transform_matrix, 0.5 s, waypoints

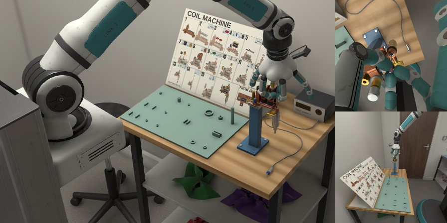R 678 -186 226, 12 1 -99, -95 -28 -11, 7, tips 0 -11 132, 90 -29 144, 7 9 133, -7 9 133, -91 -29 144. Base. Camera -444 -944 1162, 54 60 -59, 71 -70 -6
matrix: 0.282 -0.953 0.115 0.678 -0.959 -0.282 0.012 -0.186 0.022 -0.114 -0.993 0.226; gripper: 0.007; thumb: 0.000 -0.011 0.132; index: 0.090 -0.029 0.144; middle: 0.007 0.009 0.133; ring: -0.007 0.009 0.133; little: -0.091 -0.029 0.144
base: 0.000 0.000 0.000

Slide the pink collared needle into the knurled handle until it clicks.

matrix: 0.282 -0.952 0.116 0.678 -0.959 -0.282 0.012 -0.186 0.021 -0.114 -0.993 0.226; gripper: 0.013; thumb: 0.000 -0.014 0.132; index: 0.107 -0.035 0.134; middle: 0.009 0.012 0.133; ring: -0.009 0.012 0.133; little: -0.106 -0.034 0.135
